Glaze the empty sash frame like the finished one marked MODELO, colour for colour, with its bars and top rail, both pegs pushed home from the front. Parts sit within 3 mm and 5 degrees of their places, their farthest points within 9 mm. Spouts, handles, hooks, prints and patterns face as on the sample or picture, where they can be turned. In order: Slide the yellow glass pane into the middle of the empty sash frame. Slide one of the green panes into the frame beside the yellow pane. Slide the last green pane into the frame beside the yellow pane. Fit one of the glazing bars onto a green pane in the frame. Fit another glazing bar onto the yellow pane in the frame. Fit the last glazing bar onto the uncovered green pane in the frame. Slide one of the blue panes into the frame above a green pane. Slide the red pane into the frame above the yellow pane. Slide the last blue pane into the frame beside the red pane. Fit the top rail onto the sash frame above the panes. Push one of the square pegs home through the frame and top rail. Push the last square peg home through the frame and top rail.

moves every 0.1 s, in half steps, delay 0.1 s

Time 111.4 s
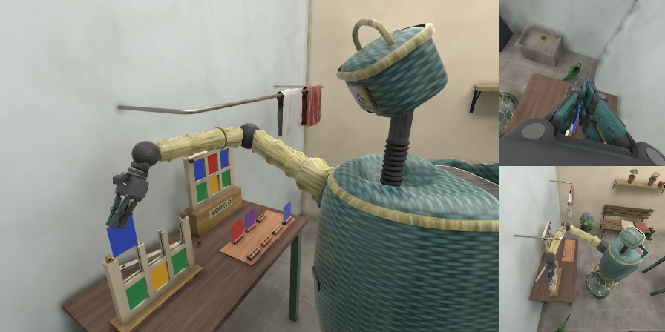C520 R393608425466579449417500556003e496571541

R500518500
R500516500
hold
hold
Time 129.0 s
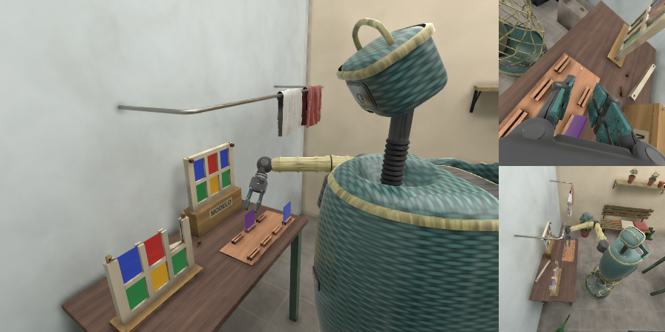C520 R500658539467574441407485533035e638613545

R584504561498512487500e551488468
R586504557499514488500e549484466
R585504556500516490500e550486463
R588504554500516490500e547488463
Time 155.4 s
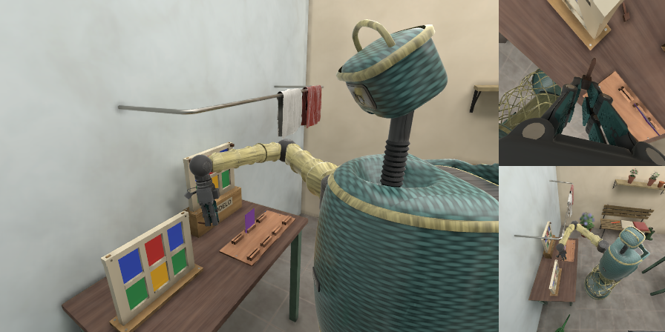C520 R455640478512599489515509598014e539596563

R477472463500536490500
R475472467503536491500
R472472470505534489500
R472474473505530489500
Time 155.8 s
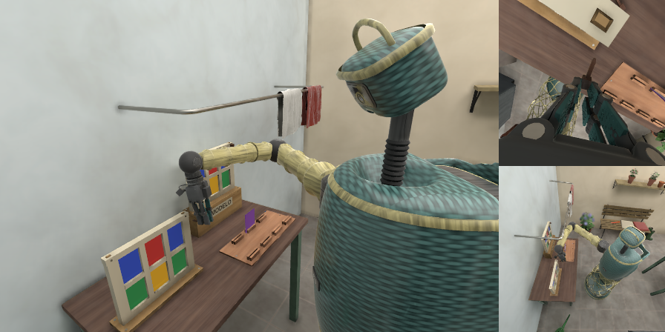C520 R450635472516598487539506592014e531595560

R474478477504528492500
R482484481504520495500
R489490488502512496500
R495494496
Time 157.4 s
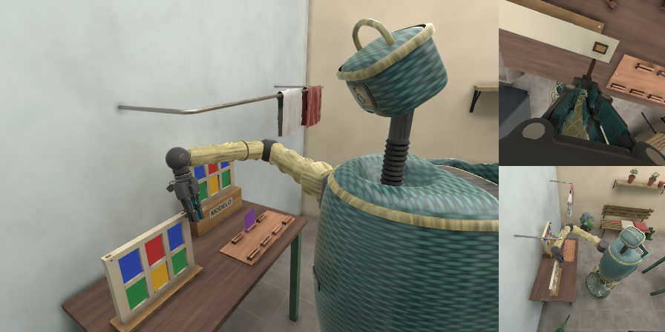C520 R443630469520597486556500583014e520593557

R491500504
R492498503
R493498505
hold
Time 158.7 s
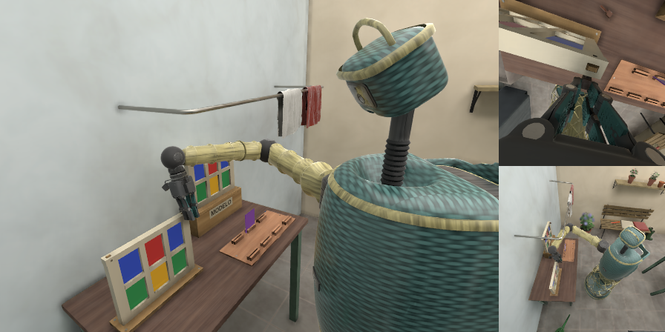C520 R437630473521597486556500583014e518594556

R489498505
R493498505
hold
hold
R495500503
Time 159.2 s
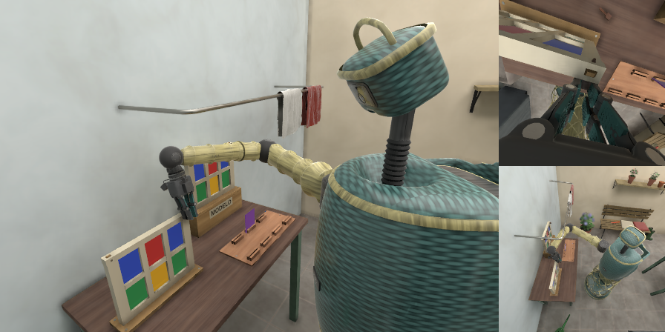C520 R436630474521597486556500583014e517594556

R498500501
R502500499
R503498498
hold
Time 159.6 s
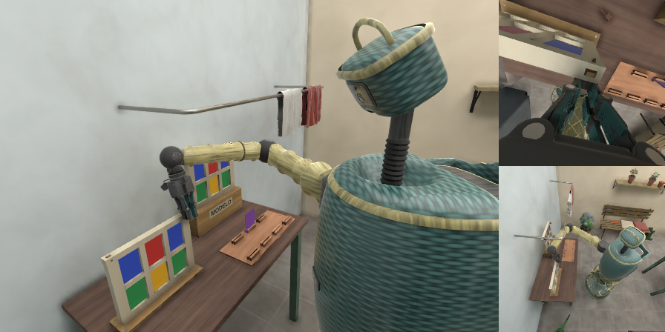C520 R436630474520597486556500583014e518594556

hold
R503498498500500500519
hold
hold
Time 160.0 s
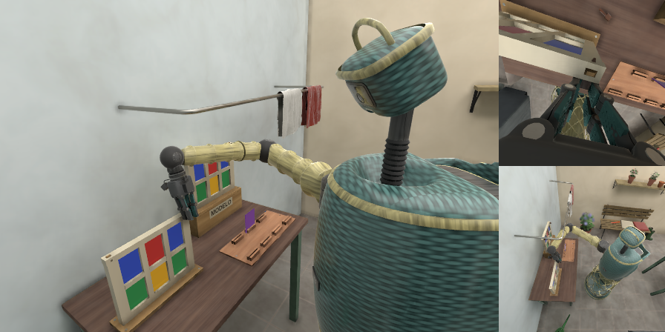C520 R437630474520597486556500583026e518594556

hold
R504496495
R512488489
R526480485499498506500
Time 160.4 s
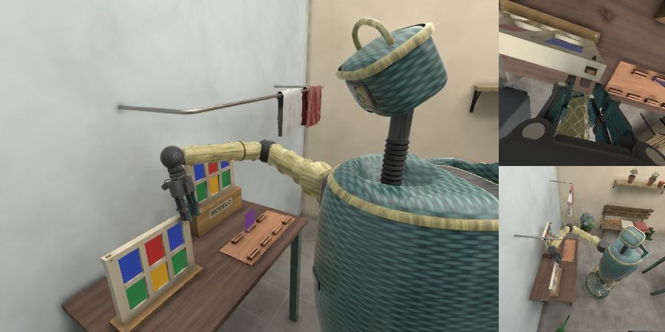C520 R437629473520597486556500583033e518594556

R539474486499494513500
R546474493499490523500
R546480500498488528500
R541488506498486533500
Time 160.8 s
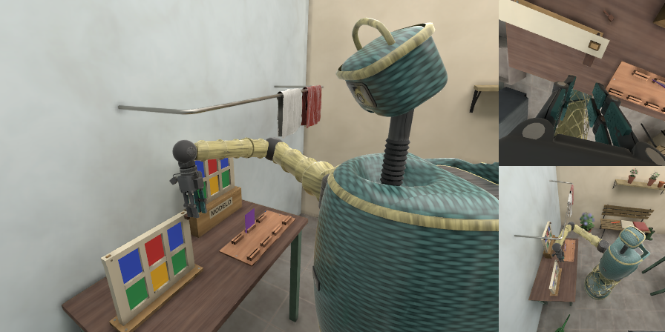C520 R446624471508599486551508586033e525592559

R536492509501486533500
R530498516501484533500
R522506521503484532500
R515518529504484531500
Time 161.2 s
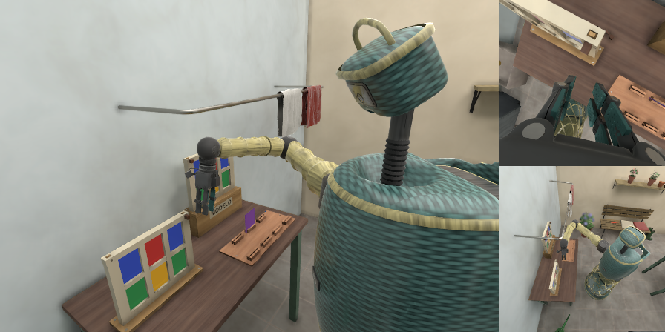C520 R453623474484598487537518591033e544593564

R505528535504484531500
R497534541506482533506
R489540547507482532500
R481550547508480529500
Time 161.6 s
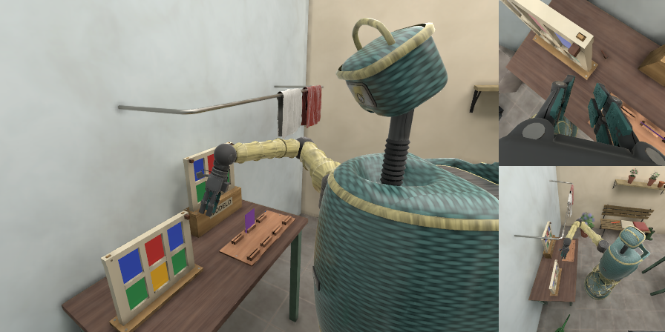C520 R453630482463592487520521596039e564595566

R472556548509478528500
R464564547510476525500
R456570542508472522500
R447576536508470519500e502496499
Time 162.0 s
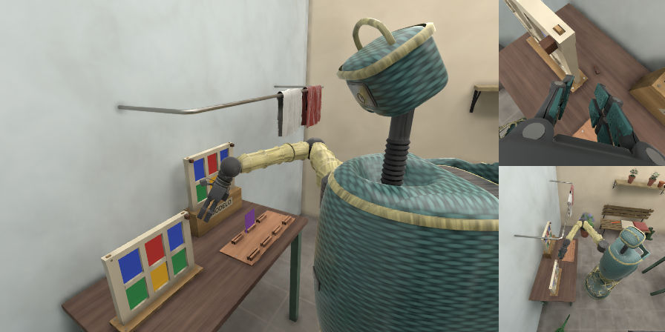C520 R445645494447583484495516599039e579597566

R441578531507468514500
R437582524508466512500
R433584519507464510500
R433584512506464508500
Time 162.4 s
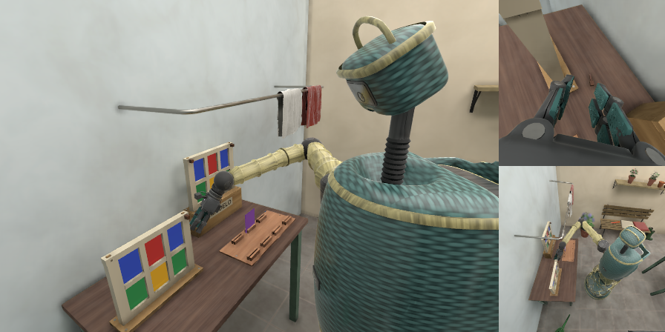C520 R431662499444579474469509594039e571597566

R431584509504466509500
R433580505504468509500
R436574503505470511500e427520492
R448558499504478509500e441520492
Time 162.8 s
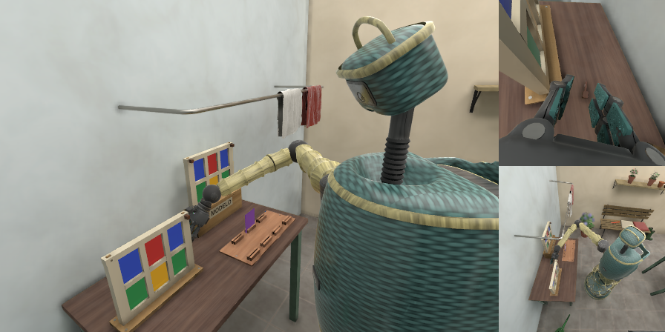C520 R418678501446576464448504585039e558599566

R467540498502486506500e459516494
R482520498501492504500
hold
hold
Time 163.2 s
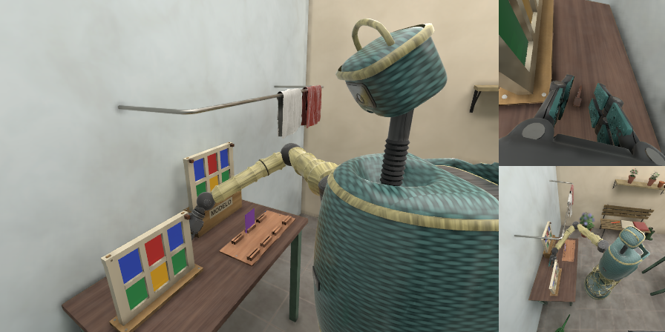C520 R412685501447574459440500580039e549602565

hold
R500508500
R500520500502500499500
R499530498
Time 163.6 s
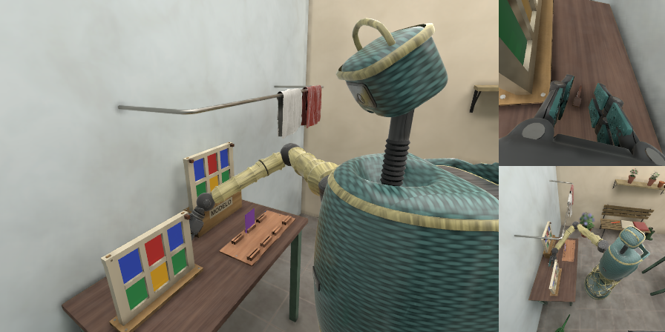C520 R412687501447574459440500580039e549602564

R499536496
R501532497
R502524499
R500510500500502500500
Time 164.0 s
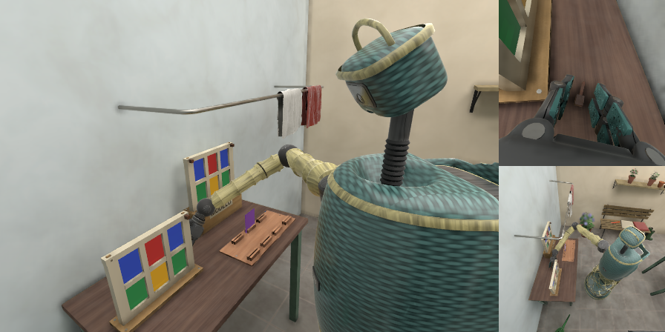C520 R412695501447575460440500580039e546604564

R499502498
R501498497
R502498499500500500461
hold
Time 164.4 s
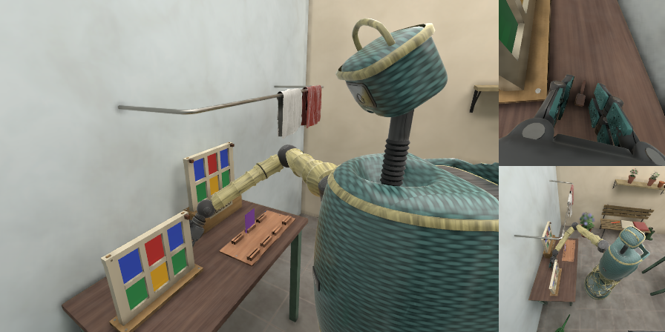C520 R412695501447575460440500580039e545604564

hold
hold
hold
hold
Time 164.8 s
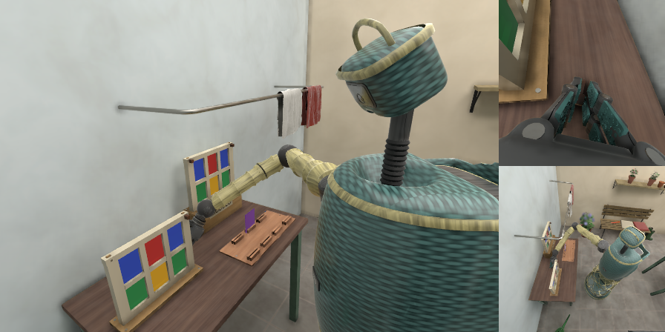C520 R412695501447574460440500580014e546604564

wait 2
R499486498
R498470497
R492444491499506496500
R484424484498512489500
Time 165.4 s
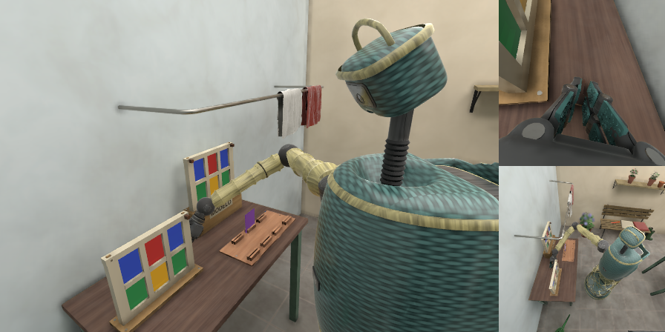C520 R411688500447575461442501581014e547603564

R477408477494514485500
R473402472493518483500
R471400469495520482500
R472402463496520483500e463492492
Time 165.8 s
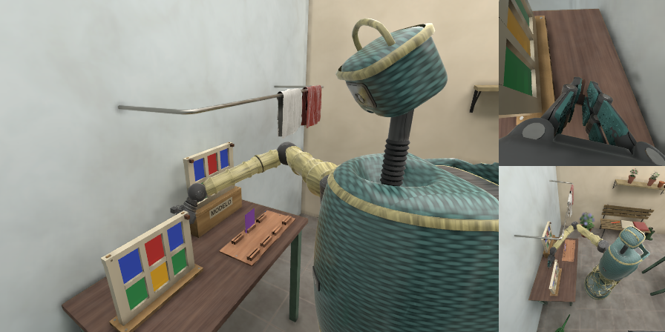C520 R406668495452580464454512588014e542600563

R472404456497522485500e456490489
R476406451498524487500e452488487
R476408444499524488500
R478414440499524488500
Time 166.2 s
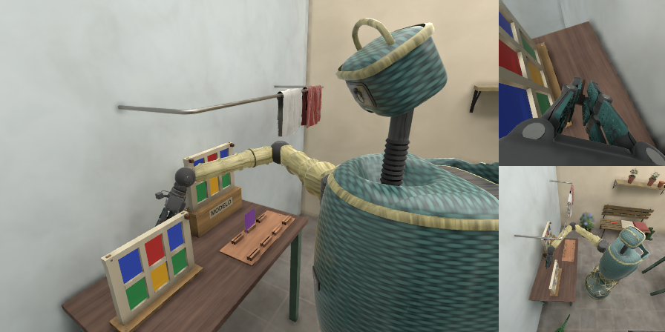C520 R401647484455584471471517594014e532597561

R482416435500524490500
R487420429502524492500
R494424421503526493500
R501428417504526495500
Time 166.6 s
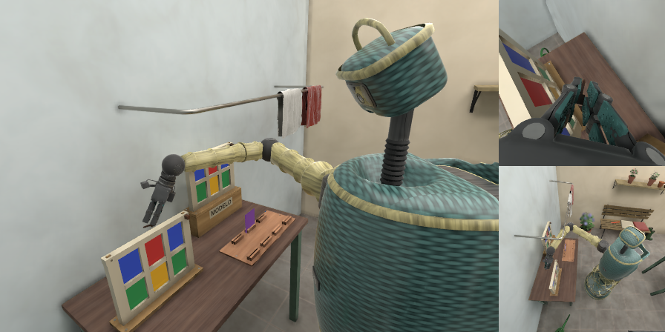C520 R398631471456587478488518598014e521593557

R503436413505526497500e430470466
R510442408506526498500e426470459
R515454405506526498500e421472452
R518464400507526500500
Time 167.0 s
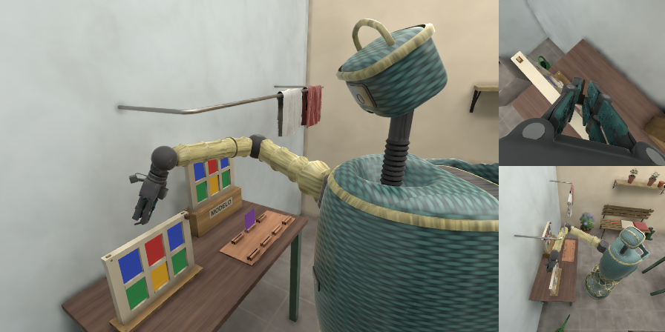C520 R400618452455589491508515599014e506586549

R523478396509526503500
R527490394511526505500
R522502398510528508500
R514516400511528509500e410476412
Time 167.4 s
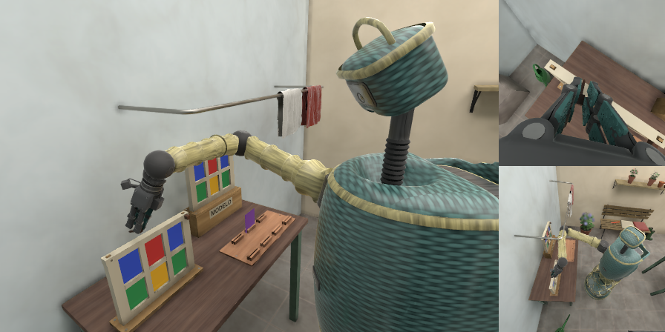C520 R406614427452587509531508595014e483576531

R498532412514528513500e410488404
R485542425517528515500e414496404
R476546441516526516500
R473546453514522517500e442490416
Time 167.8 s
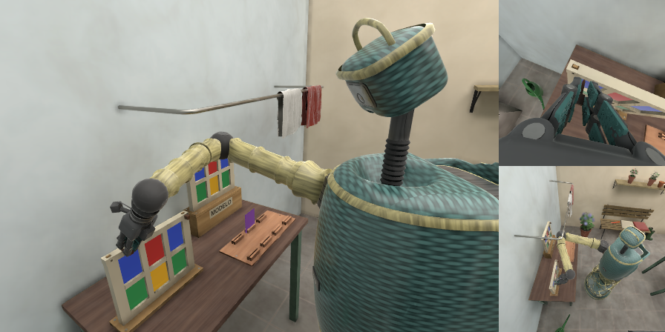C520 R404622412448581527548502588014e468574515

R478534472511514512500e465474439
R485520486507508507500e482476464
R494508495e493488483
hold
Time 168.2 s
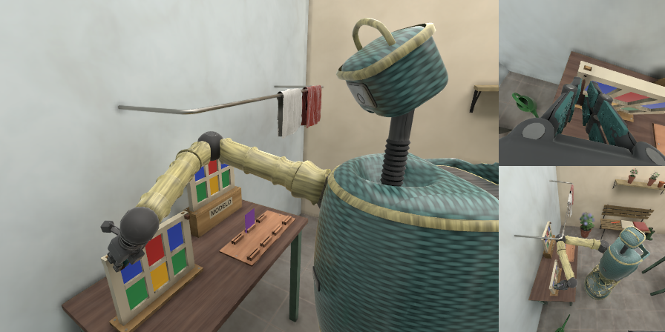C520 R399628406445574538556500583014e459570500

hold
hold
R498500501
R495502503
R495504506498500501500
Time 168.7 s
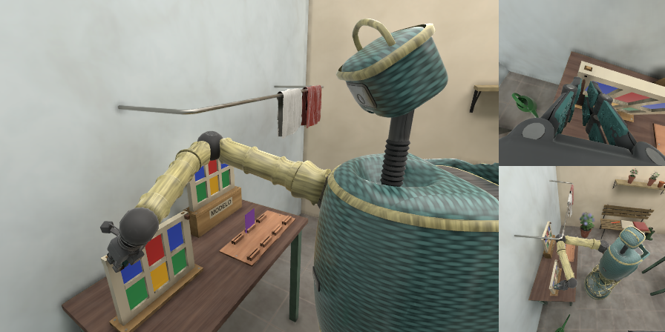C520 R399628406445574538556500583014e459570501

R495502506
R493500505
R493500505
R493500505
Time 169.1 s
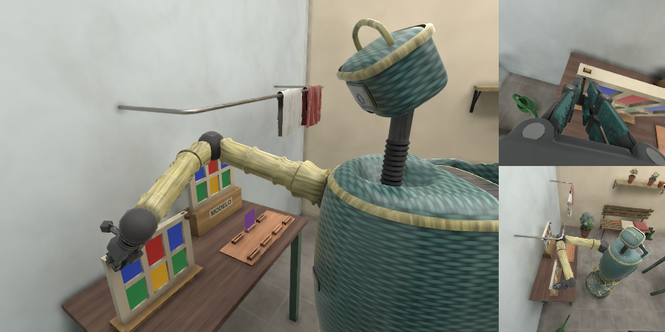C520 R398629407444574537556501583014e460571502

R492500506
R490500507
R492500506
R495500503500500500500
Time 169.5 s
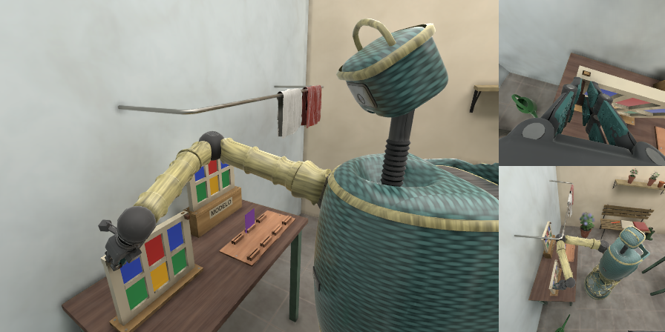C520 R396629408445575537556501583014e460571502

hold
hold
R492502506
R485502510
